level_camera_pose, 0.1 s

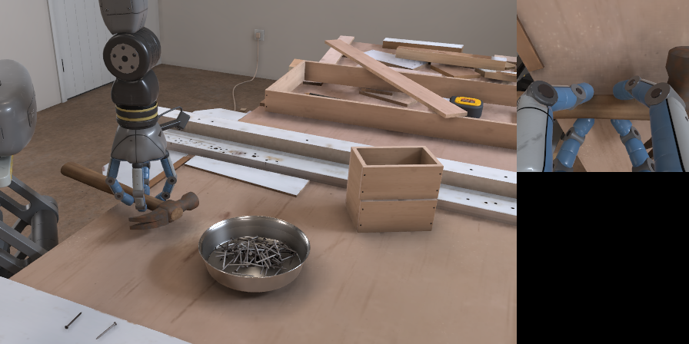R -171 405 743, -1 100 1, 9 1 -100, 27, tips 0 -21 122, 21 0 122, 0 20 122, -21 0 121. Camera 442, 1 43 90, 100 -2 0
R457601436499600501509501400027t500500500i500500500m500500500r500500500

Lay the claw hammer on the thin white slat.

R461591439500600500510500401013t500527482i460500469m500462470r538500472
